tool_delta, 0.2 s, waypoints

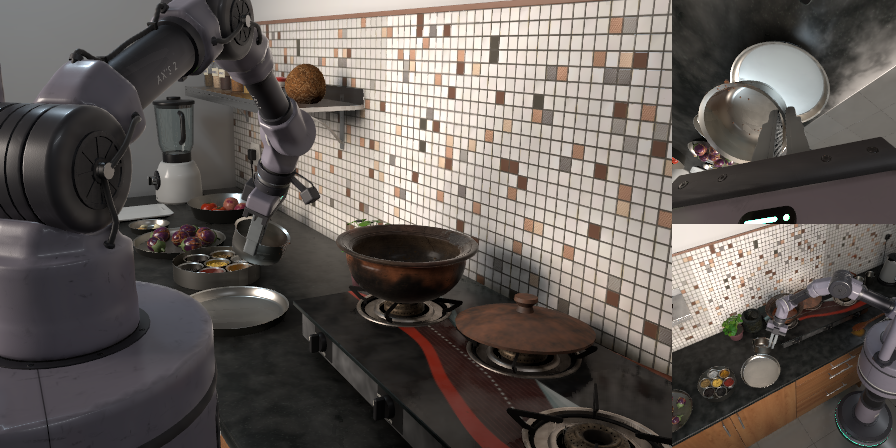R -162 378 1243, -30 89 34, -27 26 -93, 8. Camera 559, 0 26 97, 100 0 0

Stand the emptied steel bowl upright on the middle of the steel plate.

R485503536494516491492
